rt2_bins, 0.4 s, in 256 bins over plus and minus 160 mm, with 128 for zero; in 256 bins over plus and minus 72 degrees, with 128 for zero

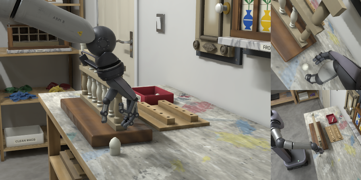R 466 -452 87, -31 -2 -95, 95 7 -31, 42, tips 13 12 104, 20 67 105, 5 67 105, -8 34 55. Base. Camera 162 -1399 364, 35 92 -20, 94 -35 0

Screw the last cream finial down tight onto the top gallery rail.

0 128 129 114 128 128 128 130 128 131 128 128 126 128 128 126 128 128 128 128 128 128 128
